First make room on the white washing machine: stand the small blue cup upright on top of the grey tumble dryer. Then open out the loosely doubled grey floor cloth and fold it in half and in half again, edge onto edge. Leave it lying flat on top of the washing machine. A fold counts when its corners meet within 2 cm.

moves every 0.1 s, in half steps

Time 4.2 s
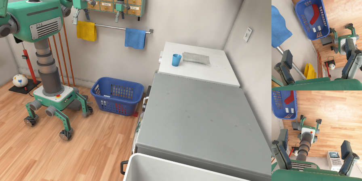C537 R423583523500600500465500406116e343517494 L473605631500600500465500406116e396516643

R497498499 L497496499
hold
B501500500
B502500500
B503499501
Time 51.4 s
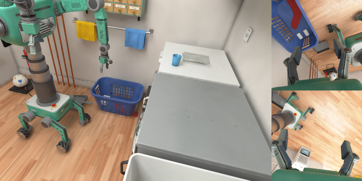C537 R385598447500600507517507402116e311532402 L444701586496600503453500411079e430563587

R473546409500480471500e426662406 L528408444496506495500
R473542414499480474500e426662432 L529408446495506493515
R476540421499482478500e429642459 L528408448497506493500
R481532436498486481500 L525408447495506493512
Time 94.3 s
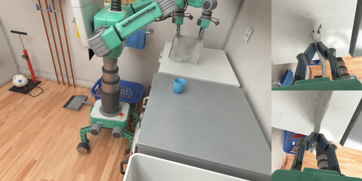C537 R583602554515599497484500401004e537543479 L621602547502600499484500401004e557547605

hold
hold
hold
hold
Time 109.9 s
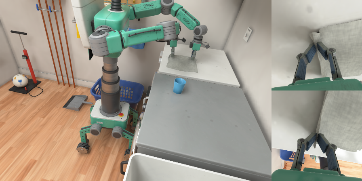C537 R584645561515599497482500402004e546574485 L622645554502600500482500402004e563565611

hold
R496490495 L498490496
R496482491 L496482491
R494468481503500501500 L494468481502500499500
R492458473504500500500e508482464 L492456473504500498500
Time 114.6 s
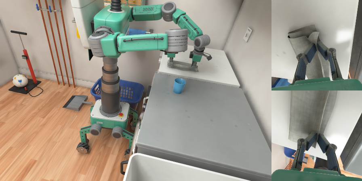C537 R575646527519597517480521404004e550569438 L613646519506598520480521404004e562568574

R497498499498500501510 L497498499498500501510
R496498495496500502500 L496496495496500500500
R497496493496500500525 L497496493494500501525
R496496491494500501500 L496496491494500501500
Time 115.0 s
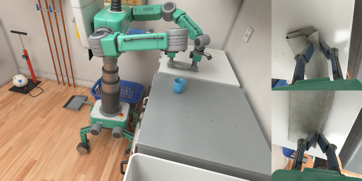C537 R575646526519597514480518404007e550568438 L613646518505598517480518404027e562568575

R495496489494500501539 L495498489494500501525
R495496489492500501500 L494496487494500501500
R496494486492500501515 L495494489493500503514
R496490491492500501500 L494488492492500501500
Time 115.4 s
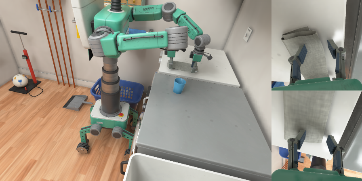C537 R574646523518598509480512403055e549567439 L613646515504599512480513403055e562568575

R497482493490500502500 L495482493490500502500
R496470495488500503500e499490513 L496470495488500503500
R496460500488500503505 L496460502488500503504
R495452509490500502500 L495452509489500500500
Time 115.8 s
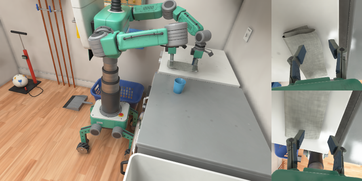C537 R574639522516599501480504402060e549563441 L612640514503600504480504402059e563565579

R491448519490500502520 L490446517490500502521
R485446531e497478534 L485444531e499476546
R482446539496500500528e496480537 L482446539496500502528
R482452539e496482535 L483452540
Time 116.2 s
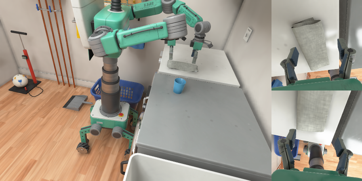C537 R571628529515599497480500402100e548557448 L610629521502600500480500402099e562558589

R481458537e497486532 L481458537
R486468528 L485468526500500500500
R492478517 L489478516
hold
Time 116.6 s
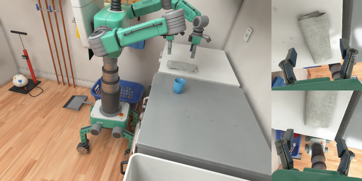C537 R569623534515599496480499402100e547554454 L607623526502600499480500402100e561553596

R497496499 L498494501
hold
hold
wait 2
L497498497
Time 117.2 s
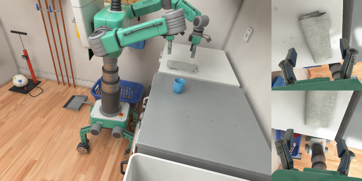C537 R569623534515599497480500402100e547554454 L607623526502600499480500402100e560553596

R498496496 L498498496
hold
hold
hold
R500502500 L500502500
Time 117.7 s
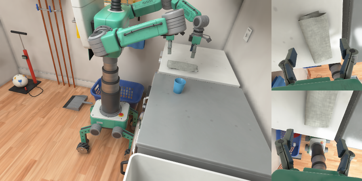C537 R569623534515599497480500402100e547554454 L607623526502600499480500402100e561553596

R504508500500500500475 L503506501500500500475
R512516501 L509514505
R519522503500500500460 L517522508500500500460
R522528506500500500460 L522528510500500500460
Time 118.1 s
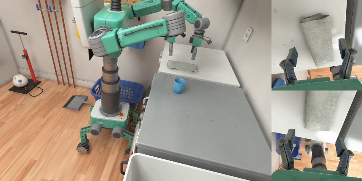C537 R573627535515599496480499402086e547556455 L610627527501600499480500402087e561555596

R527532508500500500460e510534513 L525532511500500500460
R527534508502500499460 L523534512499500498460
R527534506502500499460 L525534511501500497460
R524532505499500498460 L522534510502500499460
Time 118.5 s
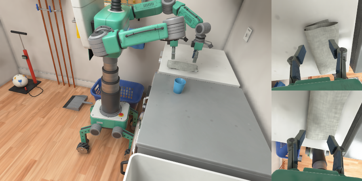C537 R579635537515599497480500402047e549562458 L616635530502600500480500402053e563560595

R519532505499500498460 L517534508500500500460
R514532502502500499464 L511532506500500500460e508534494
R508530503 L508528503499500498480e509534496
R503524501 L503524503
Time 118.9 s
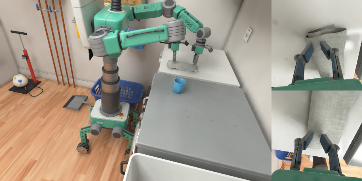C537 R582642538515599497480500402020e550566460 L619643531502600499479500402017e565566594

R499518503 L500520504
R498510505 L498512505
R499506507e503516512 L499506507
R501500508e503516512 L500500511
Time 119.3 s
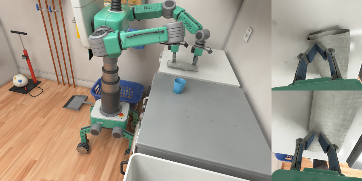C537 R582645539515599497480500402004e550568462 L620646533502600499480500402000e565568595

R500498509 L499496512
R500496509 L499494513
R500494509 L501494513
R501494508 L500494511
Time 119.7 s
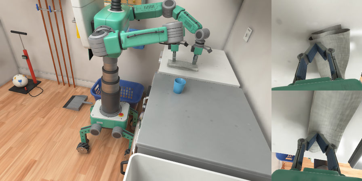C537 R583645541515599497480500402003e550569464 L620645536502600499479500402000e565567598

R501494506 L499496507
R499496503 L498496505
L499496503
R497496499
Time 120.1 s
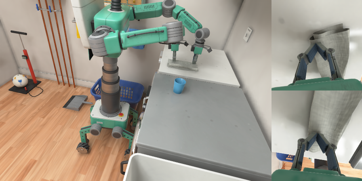C537 R583645542515599497480500402003e550569465 L620645537502600499480500402000e565567599

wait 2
R497498499
hold
L497496499
R497492499 L497492499
R497488499 L497488499
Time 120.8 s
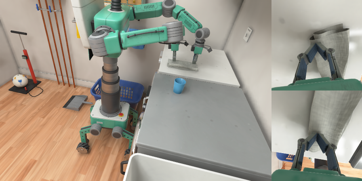C537 R583644542515599497480500402002e550569465 L620644537502600499480500402000e565566599

R497480497 L497480499
R496474495500500500510 L497472497500500500510
R491468491500500500506 L491466491500500500509
R487466486500500500525e500490485 L486466482500500500528
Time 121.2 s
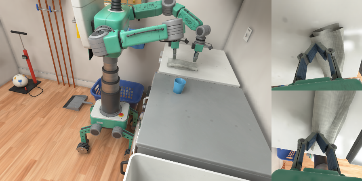C537 R582639541515599497480500402002e549566464 L620639536502600499480499402002e564564599

R481468478 L479468472
R476472471500500500540 L475472463502500499540
R472476466500500500540 L471474458e498498477
R470478467500500500540 L471476458500500500540e498498477
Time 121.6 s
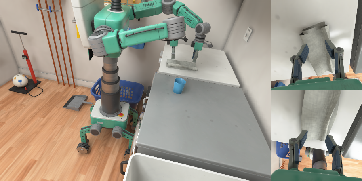C537 R577634535515599497480500402053e549562458 L615634529502600500480500402056e563560595

R474478470500500500523 L475478463500500500526e498496475
R475480474 L477480468
R480486480 L481486478
R488490488 L487490486
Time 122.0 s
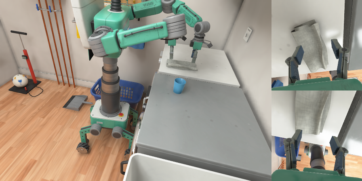C537 R573631531515599497480501402070e548558452 L611631523502600500480500402070e562558592

L494494492
hold
hold
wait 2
R499502498 L500502500
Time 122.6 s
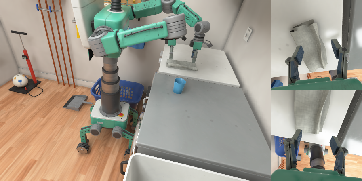C537 R573630531515599497480500402070e548558451 L611631522502600500480500402070e562558591

R499508498500500500488 L505510498500498500488
R500520496 L514522496
R499528494500498500478e508524499 L522530495500498500478
R501534493e509528500 L524534494
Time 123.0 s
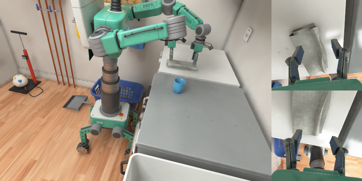C537 R573635530515599497481500402070e549560451 L614635522502600500481500402069e563562588

R501536493e508528499 L519536494
R498534496 L511534495
R497528499 L505528498
R497524499500498500500 L502524499500498500500
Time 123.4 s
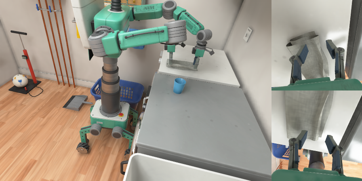C537 R574642529515599497481500402048e550564451 L617643521502600500481500402048e564567585

R497522499500498500496 L498522501500498500497
R497518499 L497518499
R497512499499500498491 L497512499499500498487
R497506499 L497506499
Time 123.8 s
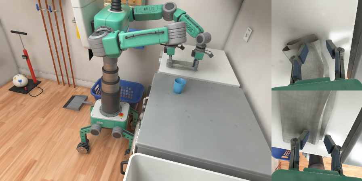C537 R574647529515599497482500402035e550566452 L617648521502600499482500402042e565569585

R497502499500500500500
L498498501
hold
R497496499500500500490 L497498499500500500491
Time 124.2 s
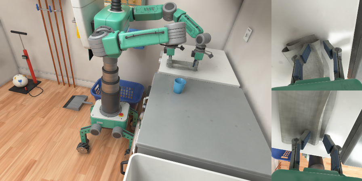C537 R574648529515599497482500402035e550566452 L618648521502600499482500402035e565570585

hold
hold
hold
R500498500500500500491 L496496502500500500490
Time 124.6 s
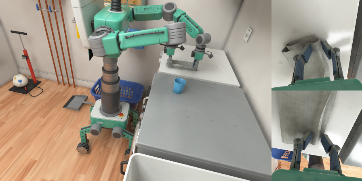C537 R574648529515599497482500402021e550566452 L617648521502600499482500402022e565570584

hold
R497498499
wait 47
R497496499500500500491 L497498499500500500492
hold
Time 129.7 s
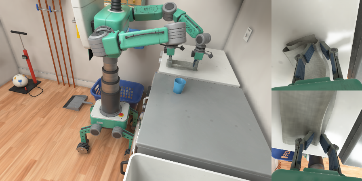C537 R574648529515599497482500402016e550566452 L617648521502600499482500402016e565570585

L497496499
hold
L497496499500500500497
hold
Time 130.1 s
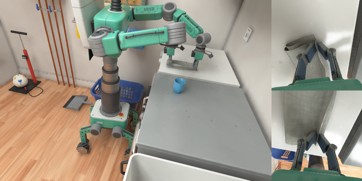C537 R574647529515599497482500402005e550566452 L617648521502600499482500402004e565570585

hold
R497498499502500499495
hold
hold
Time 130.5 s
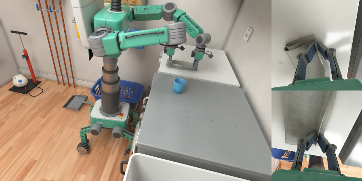C537 R574648529515599498482500402004e550566452 L617648521501600499482500402004e565570585

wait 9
R498494501 L498494501502500499500
R498492501502498499500e502508495 L498490501504498498500e501510493
R498488501505494498500e502508484 L497482503506496499500
R500486500508492499500 L498476505508492499500
